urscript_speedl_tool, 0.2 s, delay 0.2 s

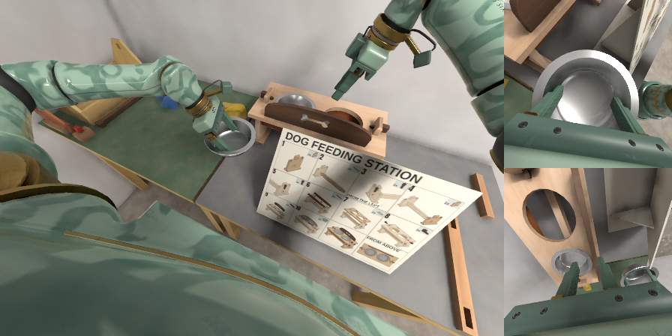R 230 265 411, -24 96 11, -43 0 -90, 34. L -67 392 358, 50 87 -5, -8 -1 -100, 87. Base. Camera 573, 0 84 54, 100 0 0

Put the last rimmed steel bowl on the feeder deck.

speedl(in_tool([0.000, 0.000, 0.000, 0.00, 0.00, 0.00]), a=5) # right
rq_move(177) # right
speedl(in_tool([0.000, 0.000, 0.000, 0.00, 0.00, 0.00]), a=5) # left
rq_move(41) # left
set_base([0.032, -0.036, 0.00])
